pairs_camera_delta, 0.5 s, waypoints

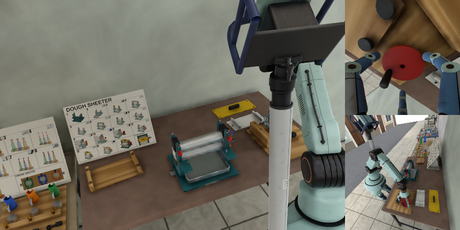R 562 41 1458, 23 79 57, -51 -41 76, 120, tips 0 -61 147, 49 28 147, -74 43 145. Base. Camera 978, -10 -82 -57

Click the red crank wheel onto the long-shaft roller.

position x=+0 y=-8 z=+1 rotation rx=+1.5 ry=-1.4 rz=+1.7 grip=+7 thumb thumb_x=+0 thumb_y=-10 thumb_z=+0 index index_x=+12 index_y=+7 index_z=+0 middle middle_x=+12 middle_y=-7 middle_z=+2
